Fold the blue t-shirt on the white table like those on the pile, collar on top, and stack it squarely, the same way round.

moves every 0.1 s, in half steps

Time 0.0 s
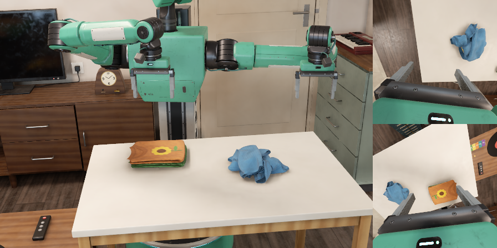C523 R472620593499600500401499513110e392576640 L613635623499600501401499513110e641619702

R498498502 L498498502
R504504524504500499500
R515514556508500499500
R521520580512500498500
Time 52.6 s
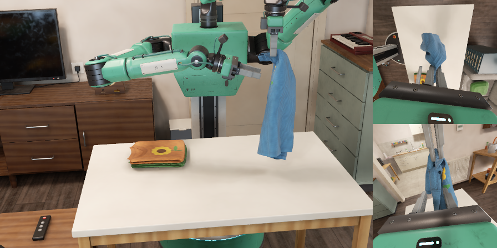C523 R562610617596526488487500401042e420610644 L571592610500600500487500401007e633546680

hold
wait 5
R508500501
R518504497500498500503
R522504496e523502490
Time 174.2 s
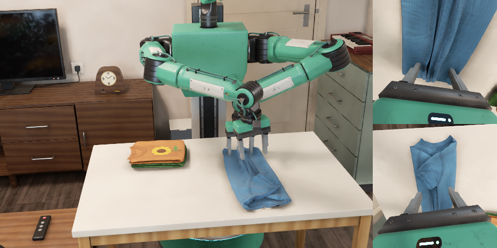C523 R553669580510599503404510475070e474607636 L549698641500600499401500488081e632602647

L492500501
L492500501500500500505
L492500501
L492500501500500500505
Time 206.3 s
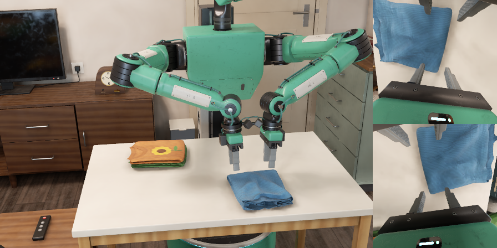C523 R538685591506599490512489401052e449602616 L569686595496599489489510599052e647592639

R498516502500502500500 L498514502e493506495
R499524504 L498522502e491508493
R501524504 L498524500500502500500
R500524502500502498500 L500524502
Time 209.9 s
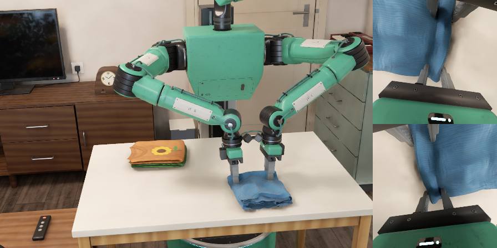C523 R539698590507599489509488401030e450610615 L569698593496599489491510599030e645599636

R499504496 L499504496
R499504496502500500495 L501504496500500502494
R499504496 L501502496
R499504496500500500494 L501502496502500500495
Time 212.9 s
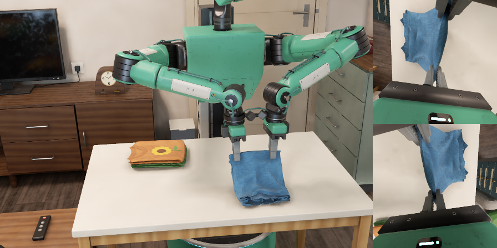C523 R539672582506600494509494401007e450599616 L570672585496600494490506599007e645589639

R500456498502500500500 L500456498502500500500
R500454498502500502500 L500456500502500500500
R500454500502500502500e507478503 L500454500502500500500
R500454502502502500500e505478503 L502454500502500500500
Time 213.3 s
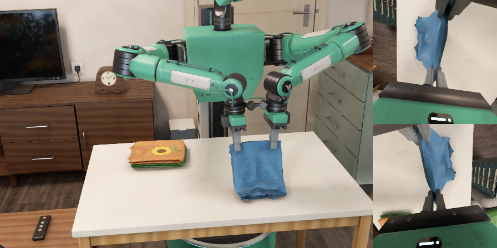C523 R539663581505600496509496401007e450595617 L570663584496600495490505599007e646585640

R501456504502502500500e503482504 L500456502
R497456507502500500500e503482504 L497456507502500502500
R496458513 L496458515
R495458519502500500500 L497460521502500500500e497480507
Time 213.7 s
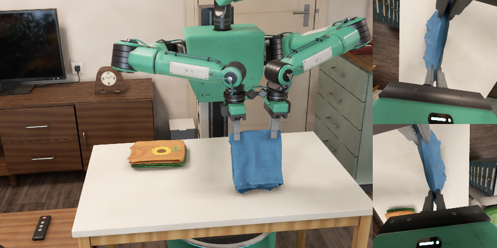C523 R539654582505600497509497400007e450590618 L569655585495600496490503599007e646582642

R496460525 L496460523e497478509
R496460525502500502500 L494460523502500500500e499482508
R496460523 L496460523504500499500e499484506
R496460523502500500500 L496460523e501484508
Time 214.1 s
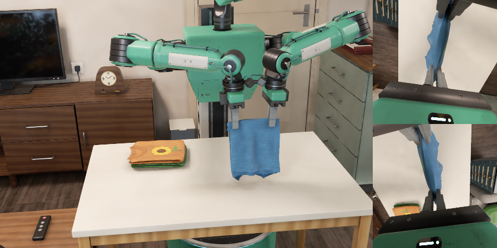C523 R538645588505600499509498400007e448586620 L568645590496600498490501599007e647576644

R496460523502500500500 L496460523e501484508
R496460523504500499500 L496460523502500500500e499484508
R496460523 L496460523
R496462523 L496462523
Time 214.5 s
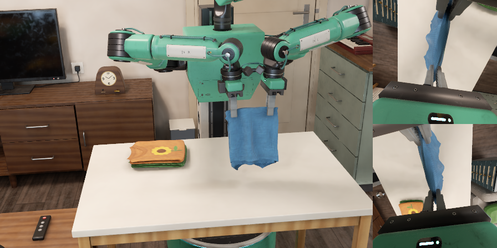C523 R537637592505600500509500400007e446582622 L567637595496600499490500599007e647572647

R498476514 L498476514502500500500
R499492506 L499492506
hold
hold
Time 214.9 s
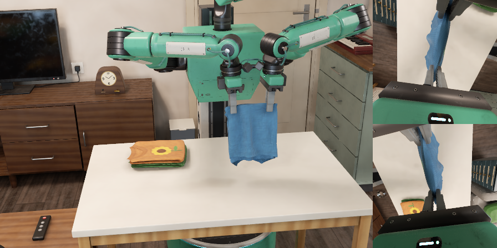C523 R537635593505600500509500400007e446581623 L567635596496600500490500599007e647571647

hold
hold
hold
hold
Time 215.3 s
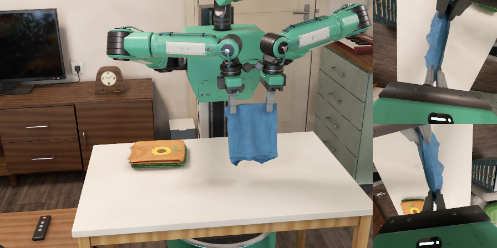C523 R537635593505600500509500400007e446581623 L567635596496600500490500599007e647571647

R500498502 L500498502
hold
hold
hold
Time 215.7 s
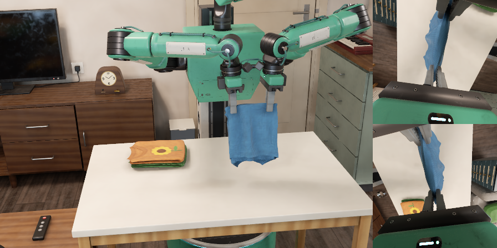C523 R537635593505600500509500400007e446581623 L567635596496600500490500599007e647571647

hold
hold
B498497500
B495488502
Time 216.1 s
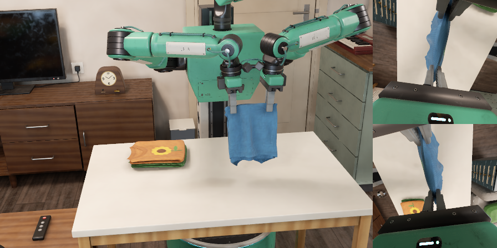C523 R537635593505600501509500400007e445581623 L567635596495600500490499599007e647571648

B489476504
B484465505
B480456506
B477449508
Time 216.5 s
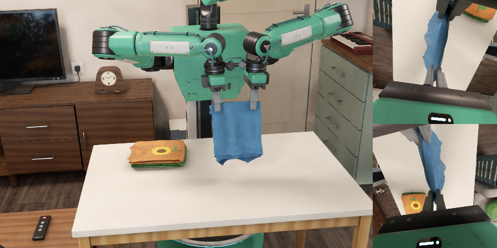C523 R524635598505600500511500401007e432581627 L554635602496600500488500599007e633571654

B474444509
B474442509
B474443508
B476447507
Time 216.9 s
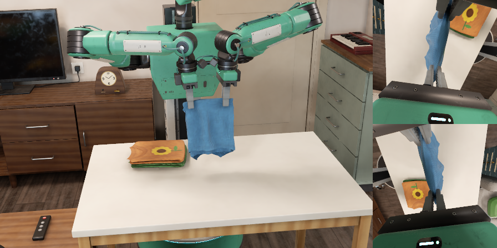C523 R499635608505600501514500401007e410581632 L529635612496600500486500599007e610571666

B478452507
B482460506
B486470504
R504498501500500502500 B492482502
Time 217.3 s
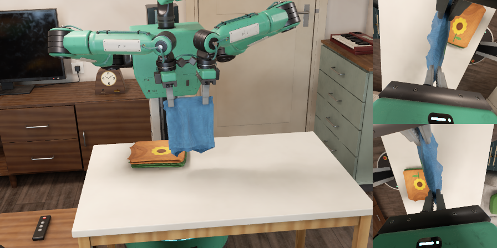C523 R485635612506600501515500401007e393581636 L515635617496600500484500599007e593571673

hold
hold
hold
hold
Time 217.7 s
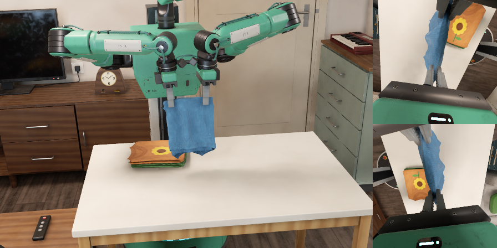C523 R485635612504600501515500401007e392581637 L515635617495600500484499599007e591571674

R495496505
hold
hold
hold
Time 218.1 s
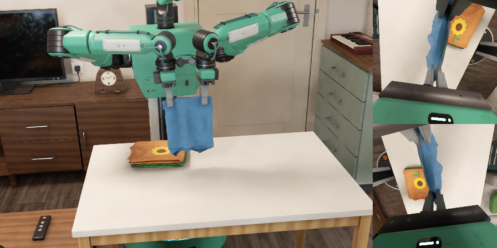C523 R484635613505600501515500401007e392581637 L514635618496600500484500599007e591571674

hold
R486496504500490500500 L484496513500490500500
R472494504500480500500 L470494525500480500500
R464494504500476500500 L462492528498478500500
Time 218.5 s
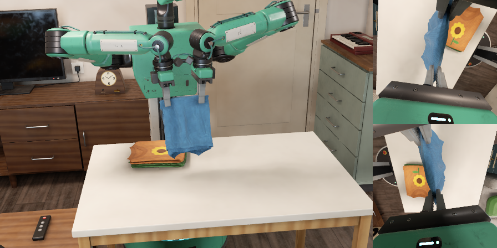C523 R482634613505600501522500403007e389581637 L511635620496600499477500597007e590570673

R466496503500476500500 L462494526498476502500
R468496503500476500500 L462496526500476502500
R470498503500476500500 L464498526500476500500e473480496
R470498505500476500500 L462498528500476500500e469478497
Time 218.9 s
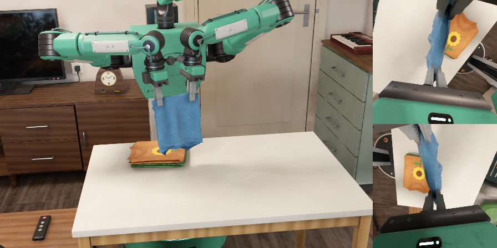C523 R474634613505600502541500409007e383583639 L502634626495600497458500591007e585566673

R470498505500476500500 L460496529500476500500
R470496505500476500500 L460498529502476500500
R470496505500476500500e479504507 L460498527502476500500
R472498504500476500500e481504507 L458498527500476500500
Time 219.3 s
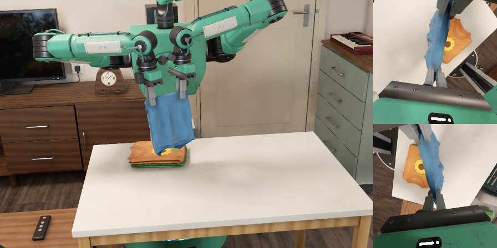C523 R467634614504600503557500418007e377585640 L492634631496600497443500582007e578562672

R473498506500476500500e481506507 L460498527500476500500
R473498508500476500500 L459498525500476500500
R475496506500476500500 L457498525500476500500
R475496506500474502500 L457496525500476500500
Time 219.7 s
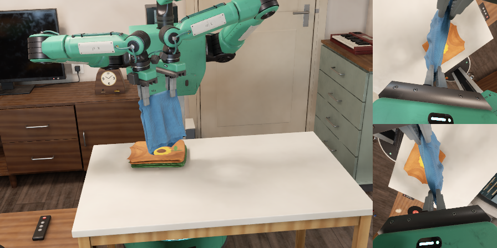C523 R461634615504600504571500429007e372586642 L483634636497600496429500570007e570557672

R475498506500474502500 L457496525500476500500e460480500
R477498508500476500500 L457498525500476502500e456480501
R475496510498476500500 L457498525500476500500
R475496510498476500500 L457496523500476500500
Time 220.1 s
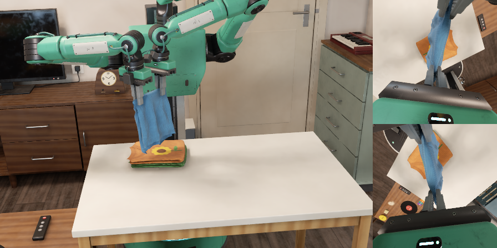C523 R456633616503600504581500441007e368588644 L474634640497600496419500558007e561553672

R477498508500476500500 L457496523500476500500
R477498508500476500500 L457498523500476500500
R479498509500476500500 L457498521500476500500
R478496512500476500500 L455498521500476502500e452486506
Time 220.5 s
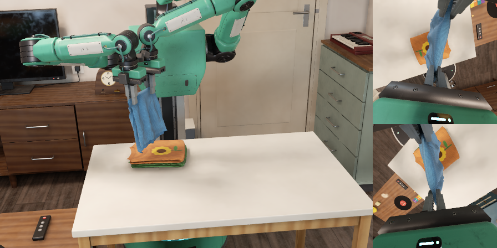C523 R450633617502600505591500459007e363590646 L463633645498600495409500541007e551550672

R478496512500476500500 L455496521500476502500
R480496511500476500500e484502511 L457496521500476500500
R480498513500476500500 L457498521500476500500
R480498513500476500500 L457498519500476500500
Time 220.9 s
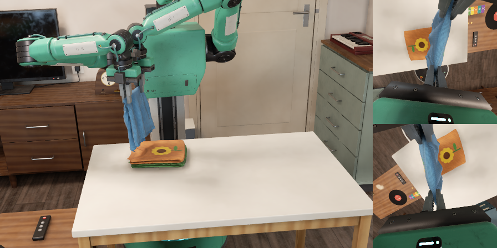C523 R445633620501600505597500476007e359591649 L453633649499600495403500524007e540547674

R480498511500476500500 L455498520500476500500
R480496513500474502500 L454498518500476500500e447494511
R478496516500474502500 L454496518500476502500e450494514
R480496515500476500500 L456496517500476502500e451498510
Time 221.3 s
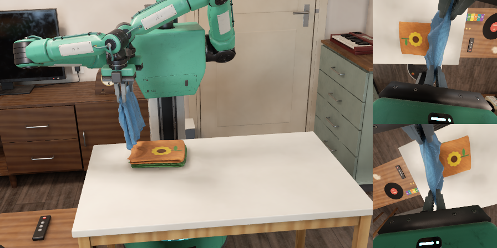C523 R441633622500600506600500492007e355593651 L444633651500600495400500509007e529545677

R482496513500478500500 L458498517500478500500e459508498
R489498510500486500500 L476498512500486500500e475510494
L493498505e493508495
Le499504496
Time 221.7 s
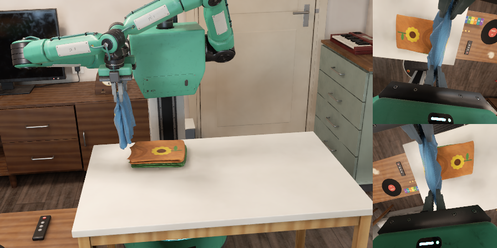C523 R438633623500600506600500502007e353593653 L437633653500600495400500498007e523546677

hold
L503498504498498500500
R500498502
hold
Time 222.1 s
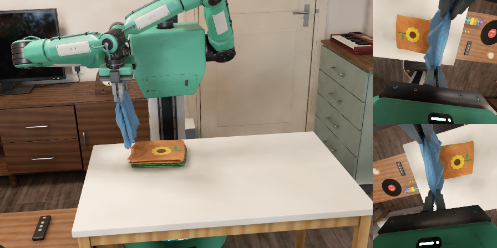C523 R438633623500600506600500502007e353593653 L438633654500600495400500498007e523545678

hold
hold
hold
hold
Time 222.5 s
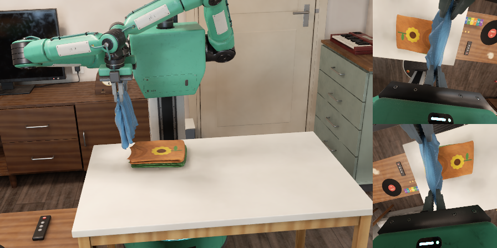C523 R438633623500600506600500502007e353593653 L438633653500600495400500498007e523545678

hold
hold
L503498504
R503496504
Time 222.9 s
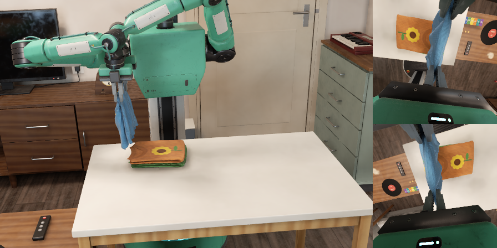C523 R438633623500600506600500502007e353593653 L438633654500600495400500498007e523545678

hold
hold
R502498502
L502498502
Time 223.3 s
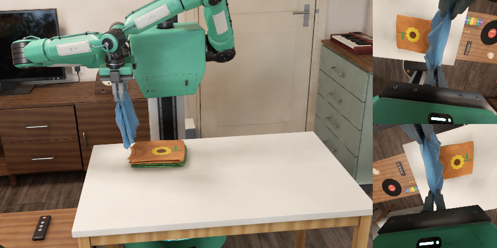C523 R438633623500600506600500502007e353593653 L438633654500600495400500498007e523545678

hold
hold
L503498504
hold
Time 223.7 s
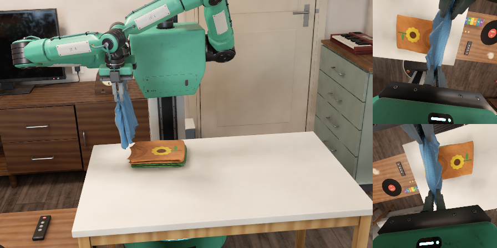C523 R438633623500600506600500502007e353593653 L438633654500600495400500498007e523545678

hold
hold
hold
hold
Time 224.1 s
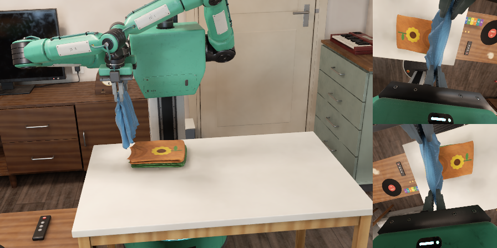C523 R438633623500600506600500502007e353593653 L438633654500600495400500498007e523545678

hold
hold
R500498502 L500500502
R490504500499498506500 L490504500501500506500
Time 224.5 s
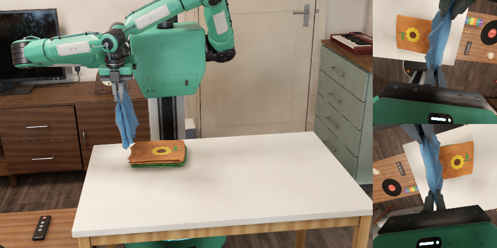C523 R438633623499600506600501502007e353593653 L437633653500600495400500498007e523545678

R477510498498498512500 L478508500500500514500
R473512496499498516500 L473510498501498516500
R473512496499498518500 L473512498501498516500
R473510498499500516500e500492502 L471512499501500516500
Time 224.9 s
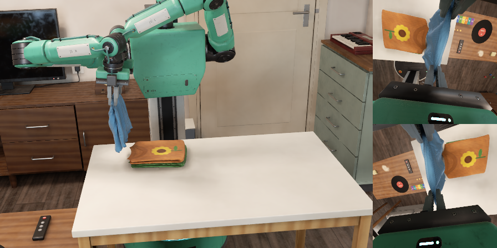C523 R432636622487599505599512503007e353593652 L431636652488599495401488498007e524548675

R473510498499500516500e501486504 L471510499499500516500
R475514498499498516500e501484504 L476512500499500516500
R480518499500498514500e504484501 L480518501500498514500
R486522500500500512500e506482501 L486524502500498514500
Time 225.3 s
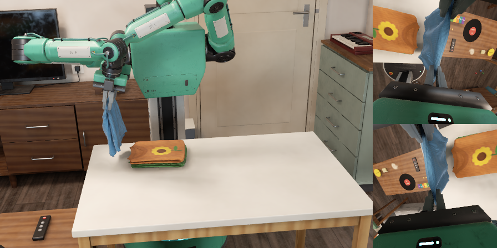C523 R427640621477597504597523503007e353590654 L426640652478597495403477497007e524551672

R488526502498500512500e508480501 L488526502500500512500
R490528502498500512500e510490496 L490526504500500512500
R492526501500500510500 L492526503500500512500
R504522501501500508500 L507524503
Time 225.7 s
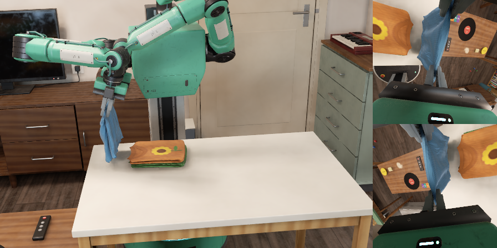C523 R424646621470595504595530502007e355588653 L424645652470595494405470498007e524554670

R521518503 L521518503501500504500
R529516503499498504500 L527514504
R529516503 L529516503498500502500
R527514502 L527516504499498504500e518498497
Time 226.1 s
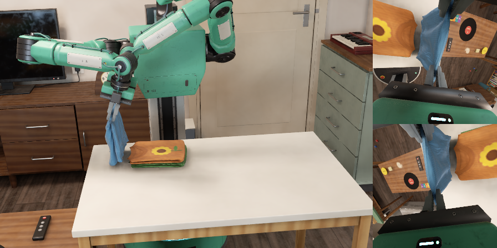C523 R430650621468595504595532503007e360589649 L429650652468595494405468498007e528554669

R527512502500500502500 L527514504e520498497
R531510501501500504500 L529510503500500502500e524502496
R531510503499500504500 L531508503501500504500e528504496
R531510503499500504500 L533508503501500504500e528502496
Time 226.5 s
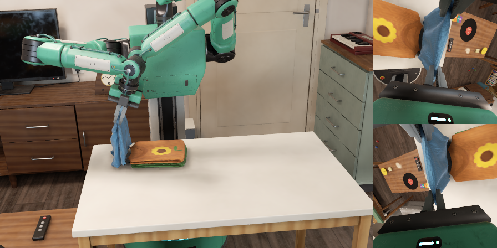C523 R436653621466594504594534502007e366589645 L435653652466594494406466498007e533553669

R531508503499500504500 L531508503501500504500e528502496
R531506501501500504500 L531508503501500504500
R531506501501500504500 L531508503501500504500
R531506503499500504500 L531506503499500504500
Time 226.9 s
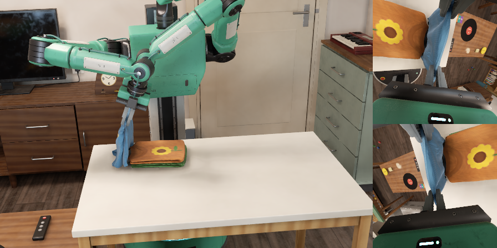C523 R442655621463593504593537502007e373589641 L442655652464593494407463498007e539553669

R531504503499500506500 L531504503499500506500
R531504503 L531504503
R533504503501500504500e540492485 L531504503501500504500
R533504501499498506500e547478488 L531506505501500506500
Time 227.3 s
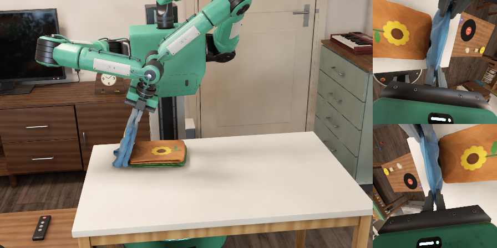C523 R449657622460592504592540502007e381588638 L448656652460592494408460498007e545553669

R533504501499498506500e549472490 L533506503501500506500
R531506503499500506500e545482491 L533506503501500504500
R529508503e541496489 L529508503499500506500
R527512502501500504500 L527512504499500506500
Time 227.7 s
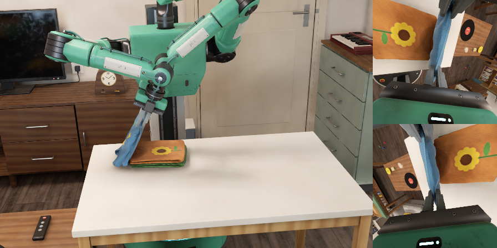C523 R455659622457590503590543502007e390584636 L455658652457590494410456498007e552554669

R527514502501500506500 L525512504501500506500
R527514502499500506500 L527516504501500506500
R527514502499500506500 L527516502e520504499
R527514502499500506500 L527514504499498504500e518504501
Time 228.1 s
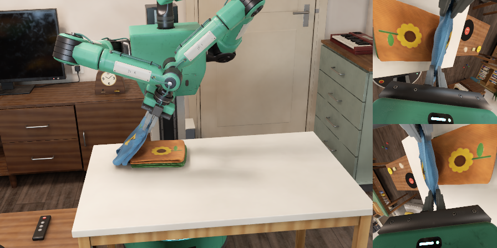C523 R460662622453588504589546502007e398586634 L460662652454589494411454498007e557555669

R525512502499498506500 L523512504499498506500e524508498
R515508504 L515508504501500504500e519510495
R507502503 Le510508496
L500498502
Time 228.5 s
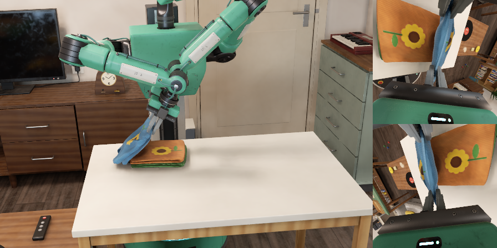C523 R464664622451587503587549502007e403587632 L463664652452587494412452498007e559555670

hold
hold
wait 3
R498498500
L498500502
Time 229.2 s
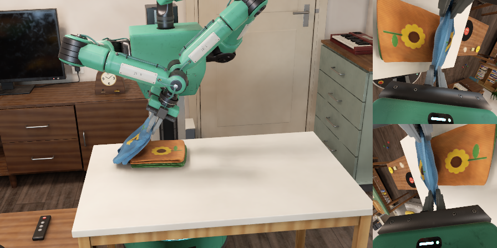C523 R464664622451587503587549502007e403587632 L463663652452588494412452498007e560555670

R498498500
hold
hold
hold
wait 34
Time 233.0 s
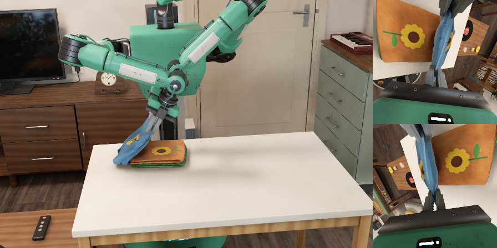C523 R463664622451587503587549502007e403587632 L463664652452588494412452498007e559555670

R509506503500500502500 L507506505500500502500
R516512501501502504500 L515512504501500504500
R520516501 L521516503501500506500
R521514503501500504500 L521516505
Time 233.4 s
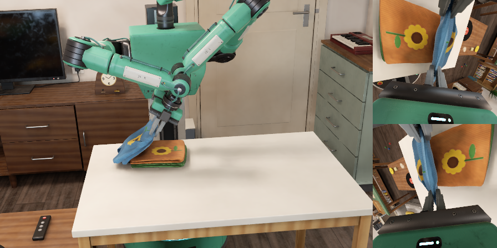C523 R467667622450586504587550502007e406589631 L466667652450586494414450498007e562556669

R519514503499500504500 L519516505499500504500
R519514503499500504500 L517514503499500504500
R519514503501500504500 L517514503501500504500
R518514501501500504500 L517516503501500504500
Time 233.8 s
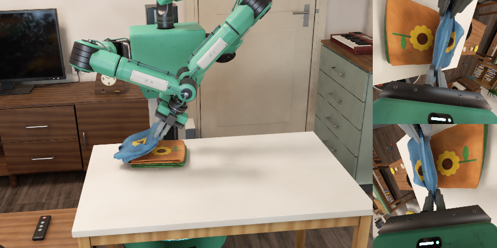C523 R471670622447585504585553502007e412591630 L470670653447585494415447498007e564558669

R518514501501500504500e532508497 L517516505499500506500
R519514503501500504500 L517516505
R517516503499500504500 L517516503501500504500
R514518502499500504500 L515518504501500504500
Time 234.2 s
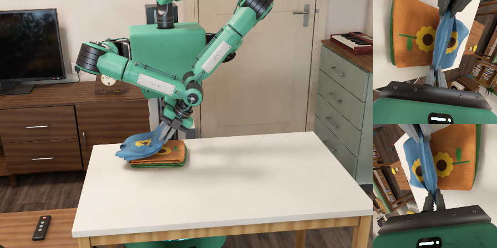C523 R474673622445584505584555501007e418593630 L473673653445583494417445498007e565558669

R514518500499500506500 L515520504501500504500
R514518500 L513518504501500504500
R514518502501500504500 L513518504499498506500
R514518502501500506500 L515520504
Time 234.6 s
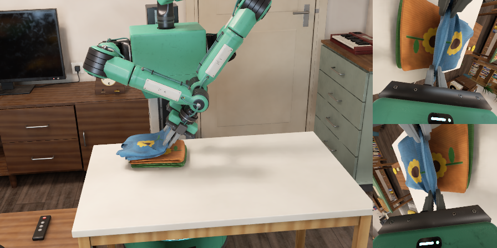C523 R478678622443582505582557501007e424597629 L477678653442581494419442498007e563558669

R512516502 L513520504501500504500
R514518502499498504500 L513520504501500506500
R516520501499498506500 L515520504e508520489
R514518502499500506500 L513518504499500504500e516524487
